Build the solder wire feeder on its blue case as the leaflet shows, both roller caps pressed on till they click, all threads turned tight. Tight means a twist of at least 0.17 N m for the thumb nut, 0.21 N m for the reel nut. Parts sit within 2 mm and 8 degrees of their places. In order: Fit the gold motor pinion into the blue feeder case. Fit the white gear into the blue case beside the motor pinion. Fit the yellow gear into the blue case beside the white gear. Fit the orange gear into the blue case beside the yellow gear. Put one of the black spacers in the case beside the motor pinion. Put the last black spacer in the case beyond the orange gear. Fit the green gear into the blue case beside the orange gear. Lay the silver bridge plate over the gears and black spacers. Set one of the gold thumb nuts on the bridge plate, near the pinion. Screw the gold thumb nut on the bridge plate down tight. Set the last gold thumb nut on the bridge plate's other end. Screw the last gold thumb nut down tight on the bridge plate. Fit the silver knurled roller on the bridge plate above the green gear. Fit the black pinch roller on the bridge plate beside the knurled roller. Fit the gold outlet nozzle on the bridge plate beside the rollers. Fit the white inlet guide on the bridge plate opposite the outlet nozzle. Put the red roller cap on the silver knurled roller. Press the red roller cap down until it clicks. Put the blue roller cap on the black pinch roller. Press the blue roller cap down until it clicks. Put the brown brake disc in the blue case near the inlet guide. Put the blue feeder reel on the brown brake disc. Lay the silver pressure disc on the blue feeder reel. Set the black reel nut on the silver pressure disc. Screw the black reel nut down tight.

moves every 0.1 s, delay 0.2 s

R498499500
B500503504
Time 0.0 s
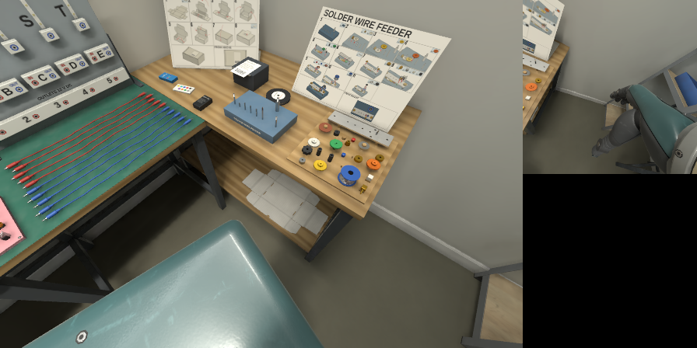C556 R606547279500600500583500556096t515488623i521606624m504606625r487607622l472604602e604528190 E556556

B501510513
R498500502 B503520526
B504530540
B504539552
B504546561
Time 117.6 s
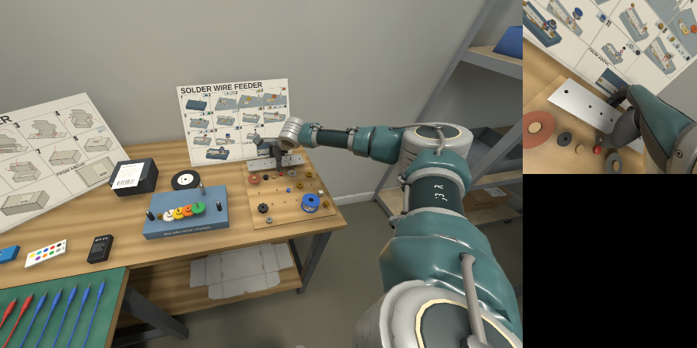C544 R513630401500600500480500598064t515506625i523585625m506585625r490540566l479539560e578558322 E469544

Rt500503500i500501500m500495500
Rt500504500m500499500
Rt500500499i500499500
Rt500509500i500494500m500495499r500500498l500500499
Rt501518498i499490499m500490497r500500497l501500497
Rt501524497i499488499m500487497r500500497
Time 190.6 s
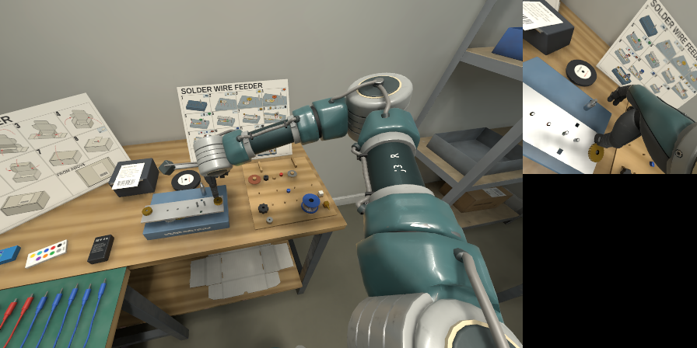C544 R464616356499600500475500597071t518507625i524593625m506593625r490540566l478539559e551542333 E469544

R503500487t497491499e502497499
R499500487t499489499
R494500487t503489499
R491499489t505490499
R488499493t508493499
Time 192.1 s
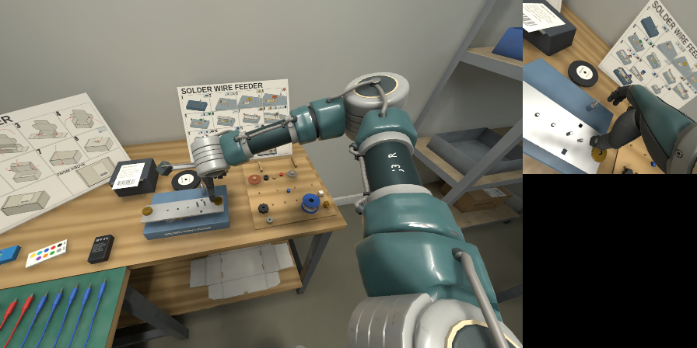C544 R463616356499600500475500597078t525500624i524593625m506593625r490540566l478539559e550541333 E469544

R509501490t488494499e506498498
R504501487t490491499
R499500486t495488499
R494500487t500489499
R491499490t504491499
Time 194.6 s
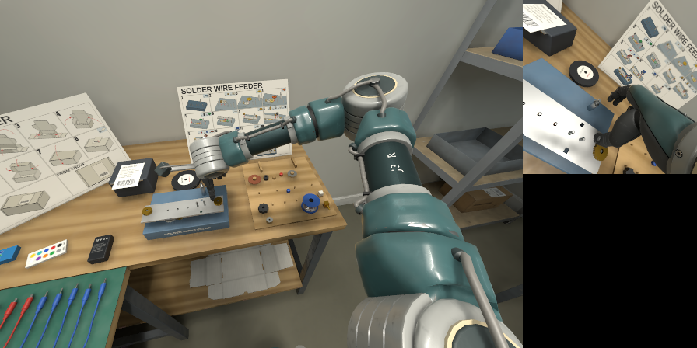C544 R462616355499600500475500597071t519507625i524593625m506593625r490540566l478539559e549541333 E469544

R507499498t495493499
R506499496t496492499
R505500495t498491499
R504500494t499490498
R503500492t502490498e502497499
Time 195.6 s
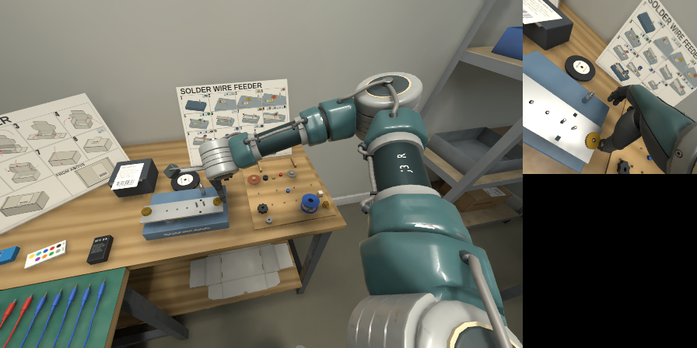C544 R467616353500600500475500597079t509499624i524593625m506593625r490540566l478539559e553541332 E469544

R494499494t509500501
R493499495t509503501
R492499497t508505501
R492499500t507507501
R493499502t505508501
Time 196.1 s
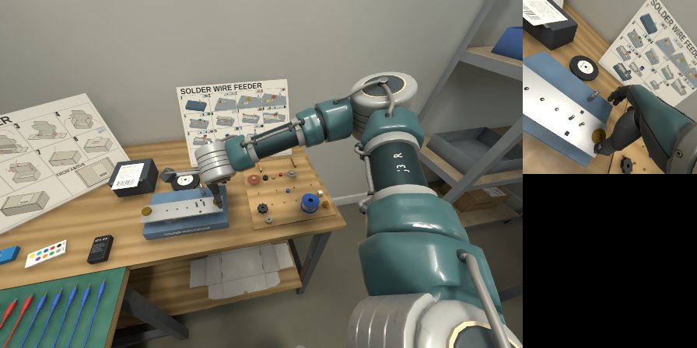C544 R465616351500600500474500597085t514493623i524593625m506593625r490540566l478539559e551541333 E469544

R494498503t503509501
R495499504t499509501
R496499504t496507501
R498499504t495505500
R500499504t494503500
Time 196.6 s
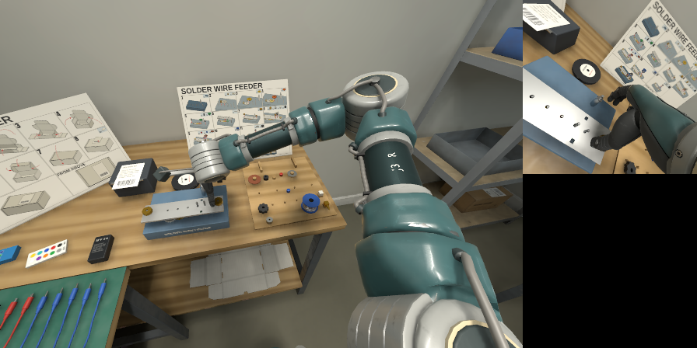C544 R462616352500600500475500597079t522499624i524593625m506593625r490540566l478539559e548541333 E469544

R501500504t493501500
R502500504t492500500
R504500504t491500500
R506500504t490500500
R507500502t489499499
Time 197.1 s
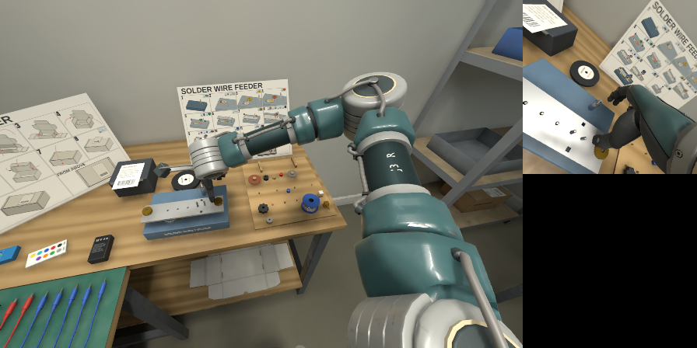C544 R462616355499600500475500597075t521503625i524593625m506593625r490540566l478539559e548541334 E469544

R508500501t487498499
R509500500t486497499
R509500498t484495498
R507500495t489493498
R504500493t497493499
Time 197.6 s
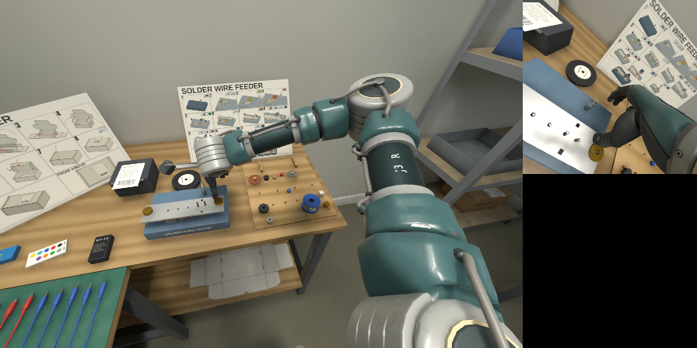C544 R465616356499600500476500597072t516506625i524593625m506593625r490540566l478539559e552542333 E469544

R502500493t506498501
R501500493t508500501e501497499
R500500493t509501501
R498499492t509500500
R496499492t510499500
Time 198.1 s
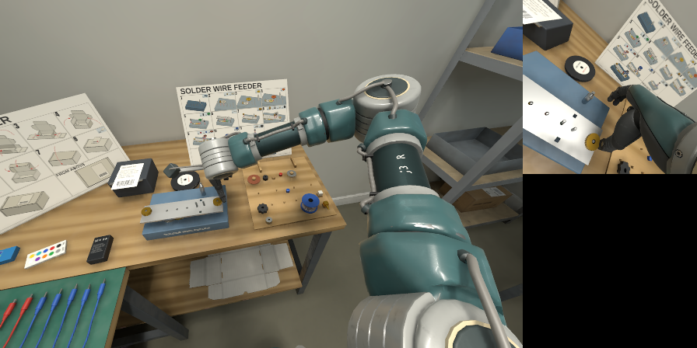C544 R467616354500600500475500597078t508500624i524593625m506593625r490540566l478539559e553541332 E469544

R494499492t511497500
R493499493t512495500
R491499493t515493500
R500499499500500500500t517492500 B500500500
Rt520490500
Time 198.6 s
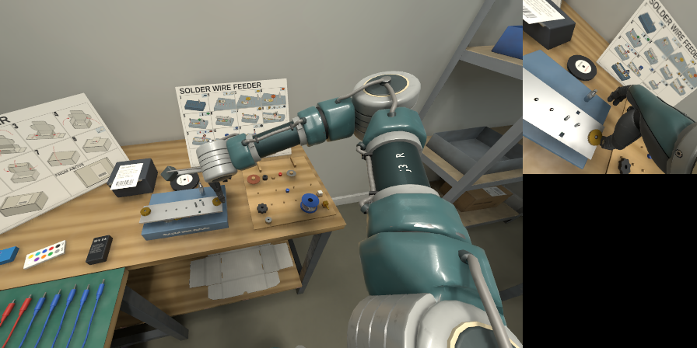C544 R466616352500600500474500597072t507506624i524593625m506593625r490540566l478539559e552541332 E469544

Rt520491500
Rt517491499
Rt517491499
Rt517491499
R498498498t506502500i500493500m500494500
R503495502t503510500i500487500m500489500
R506492505t502511500i500486500m500488500
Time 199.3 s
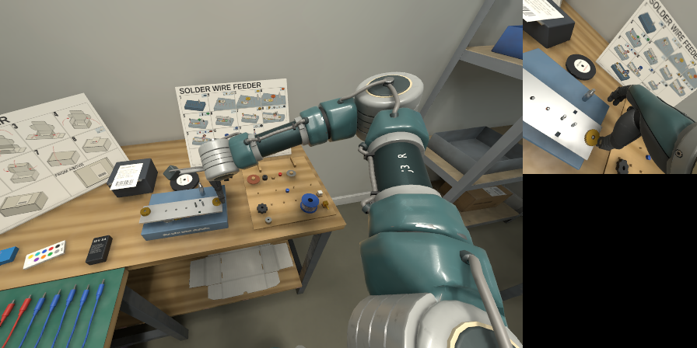C544 R467616353501600500473500596076t513502624i524593625m506593625r490540566l478539559e553541332 E469544

R506490505t501511500i500488500m500488500
R504493499500499500500t500510500i500495500m500495500
R501496492500494500500t500503500i500497500m500495500
R498498486500488500500t500503500m500497500
R496499481501484500500t500499500i499500500m500499500e509499497
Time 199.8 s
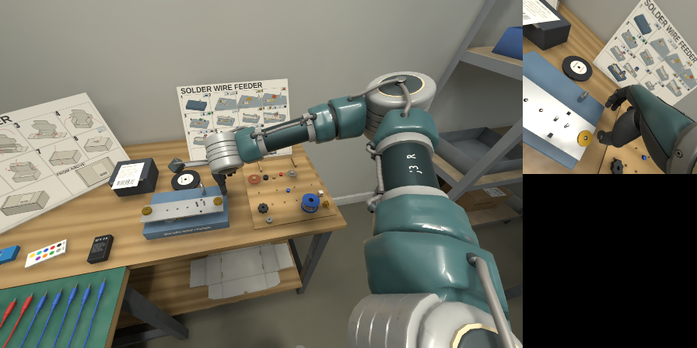C544 R470613355500600500473500596047t515515624i524575625m506577625r490540566l478539559e557540331 E469544

R496499479501483500500t500509499i499496500m500496499r500500499e509497496
R496499479500482500500t500502500i500499500m500499500r500500501
R496500481499484500500t500506499i500498500m500497499r500501500
R497500484500487500500t500498500i500501500m500501500r500500501
R498504489500491500500
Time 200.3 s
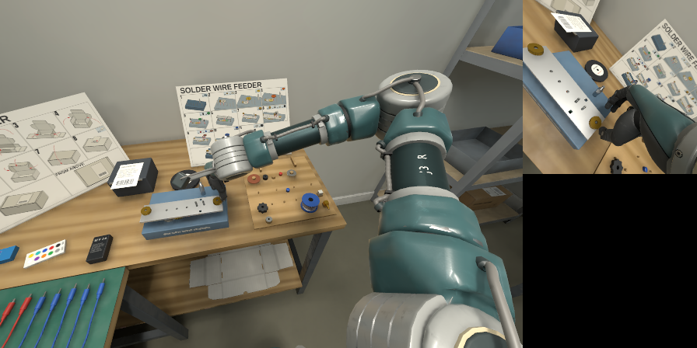C544 R468612346500600501447499585037t515521624i523573625m506573625r490540565l478539559e562539329 E469544

R499509494
R500509497i500501500
hold
hold
hold
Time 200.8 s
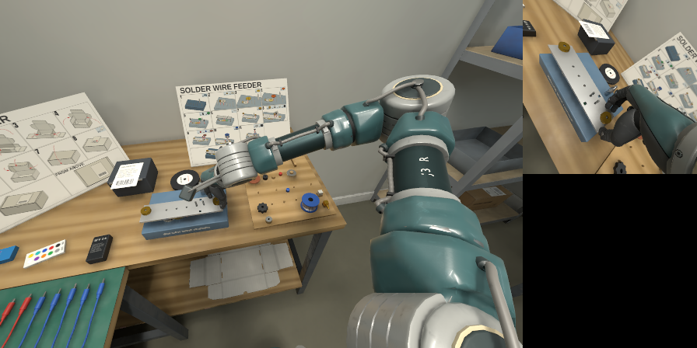C544 R468615341500600500436500577039t515520624i523574625m506574625r490540566l478539559e563541329 E469544

R499500499t500505500i500496500m500496500
R498500499
Ri500496500m500496500
Rt500503500i500496500m500496500
Rt500503500i500496500m500496500
R500500499t500503500i500496500m500496500
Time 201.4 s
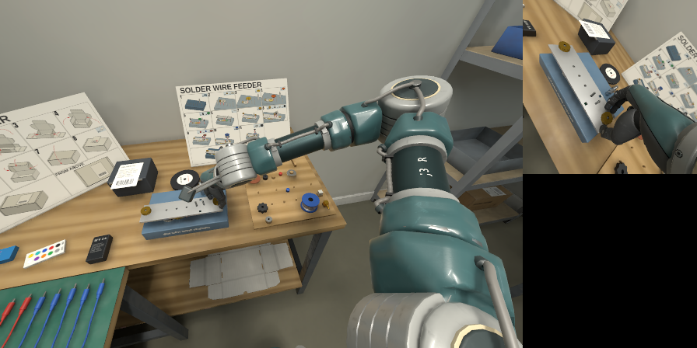C544 R467615341500600500436500577031t515524624i523570625m506570625r490540566l478539559e563541329 E469544

Rt500503500i500496500m500496500
Rt500503500i500496500m500496500
Rt500504500i500496500m500496500
Rt500504500i500496500m500501500
R500500498500501500500t500505499i500498499m500498499
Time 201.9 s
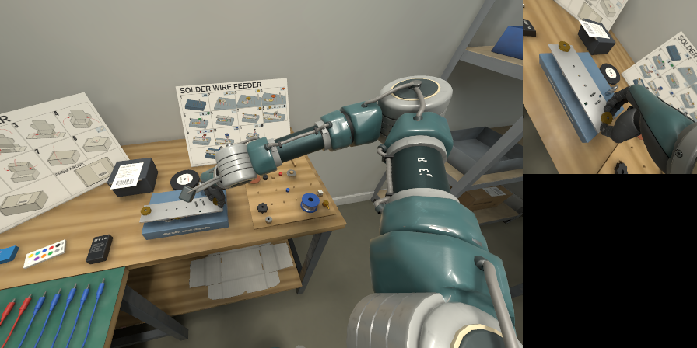C544 R467615341500600500436500577021t515528624i523564625m506564625r490540566l478539559e563541329 E469544

R500500498500508500500t501519494i499491497m499491496r500500497l501500498
R499500498500515500500t503530487i498485494m499484493
R499499499500519500500t503523491i498487496m499487495r500500497l501500497
R499499499500521500500t503523491i497487496m500486495r500500497e482498506
R500499499500521499500r500500497l500500498
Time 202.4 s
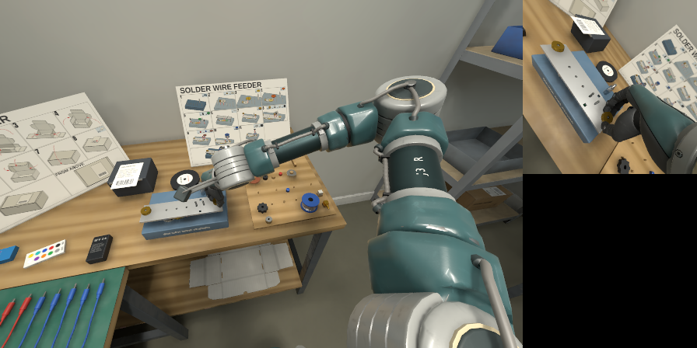C544 R467615341500600500445500584016t515532624i524562625m506563625r490540564l479539558e560542330 E469544

R500500499501520499500t503524490m500485493r500500497l500500498
R501500499501520500500t505528488i498487495m499482492r500500497l500501498
R501500499500521500500t506531486i498486494m498481491l500501498e480497503
R501499498500521500500t507533485i497485494m498480490r500501497l500501498
R501499498500520499500l500501498
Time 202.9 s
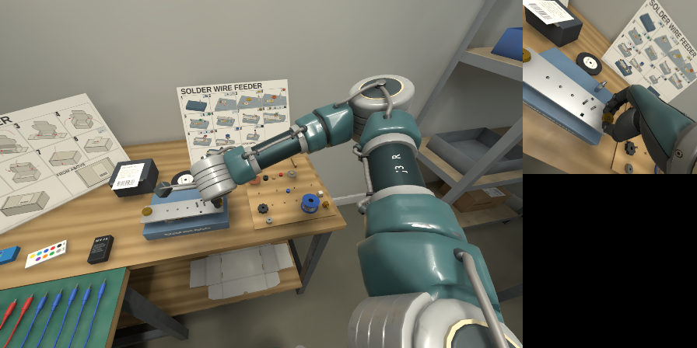C544 R467616341500600501480499598014t513532623i524560625m508564625r490540560l479540554e551542333 E469544

R502500498499520499500m498479490
R502500498499520500500r499501499l500501499
R502500497500515500500
R502500497500510499500t509533484r500501499
R502500497500508499500
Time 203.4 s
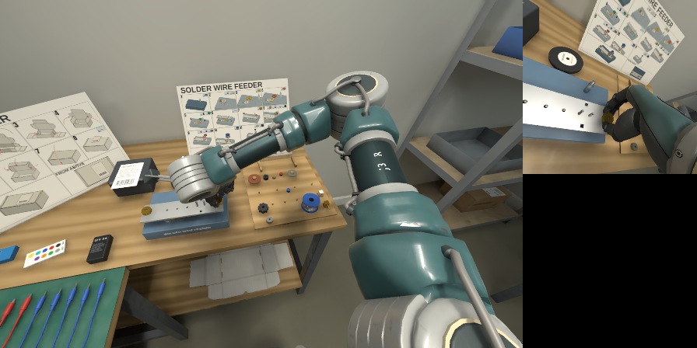C544 R467615341499600500517500599014t513533623i523559625m507564625r490541557l478541551e541541334 E469544

R500499498500499500500
Rt509532485m498478489r499502499
hold
hold
hold
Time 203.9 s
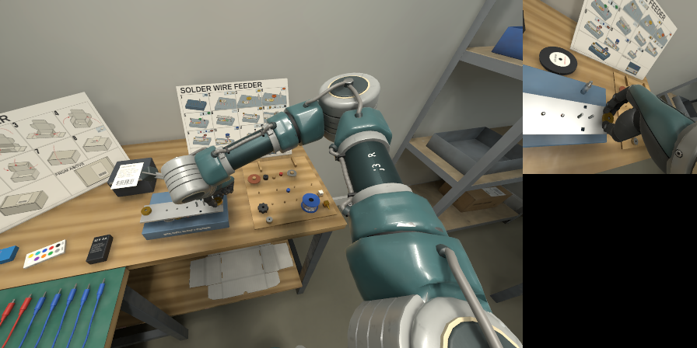C544 R467615341499600501523499597014t514533623i523560625m507564625r490542556l478542551e538542335 E469544

R501499498500507500500
R501499498500514500500
R501499498500517500500
R501499498500516500500
R501499497499510500500
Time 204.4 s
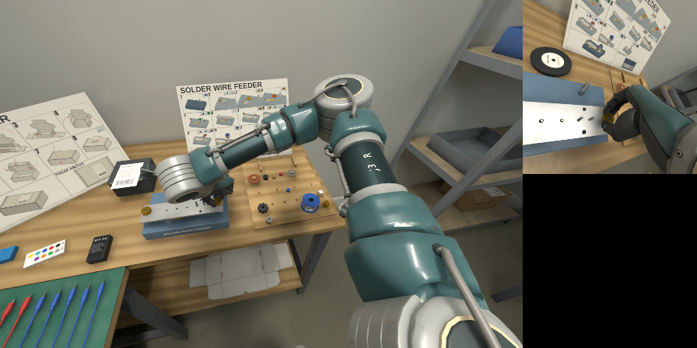C544 R467615341499600502535499594014t514533623i523559625m506564626r489543556l478542551e536543335 E469544

hold
hold
R500499498500500500500
Rt510532485i498486494m499477488
hold
hold
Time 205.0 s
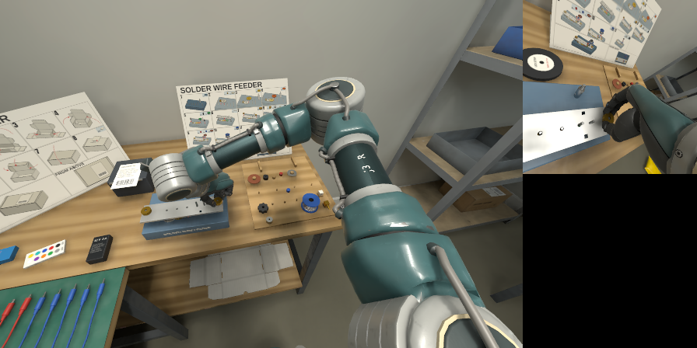C544 R467615341499600502545499589014t513533623i523559625m506564626r489543556l478542551e533544335 E469544

Rm503482491
hold
Rt506525490i498488496m502486494
Rt501509498i499495499m498494498
R499499499t499500500i499500500m497500500
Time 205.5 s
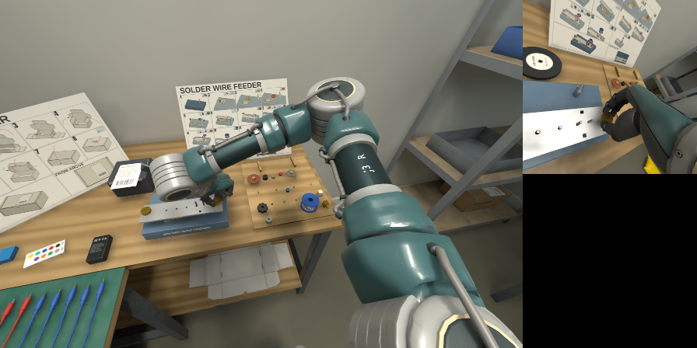C544 R467615341499600501545499589013t517533624i524560625m506562625r489543556l478542551e533544335 E469544

Rt499499500i499501500m498501500
Rt500499499i499502499m499501499
Rt500499499i500502499m499502499
R500499498t500494500i500506500m500506500r500499501l500499501
Rt500492500i500509500m502509500l500500503
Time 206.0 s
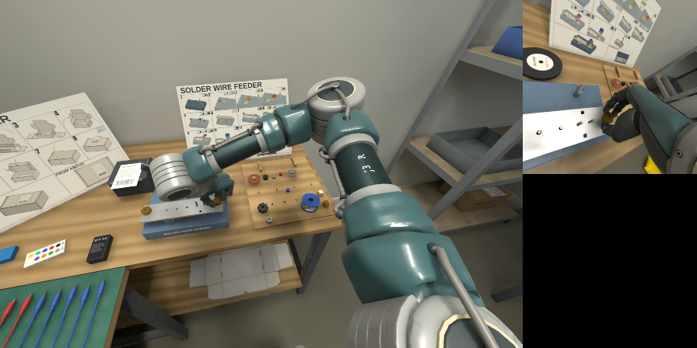C544 R467615341499600501545499589018t515530624i524563625m502563625r489543556l478542551e533544335 E469544

Rt500494501m503506501r500498506l500499503
Ri500503501m503502501r500499504l501498506
R499498499i500500501r500499507
R500490499m502499500l500500503
R504482498m501500500r500499503l500500502
